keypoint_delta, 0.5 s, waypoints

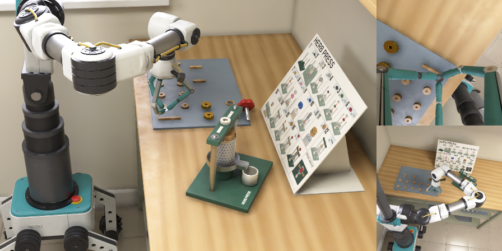R -55 998 1566, 0 100 0, -99 0 -12, 15, tips 0 -12 167, 13 6 168, -14 7 168. Base. Camera 1025, 1 55 83, 100 -2 0

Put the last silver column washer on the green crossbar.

R615376381486500499515500503t500503498i493497497m506497497 B500500500
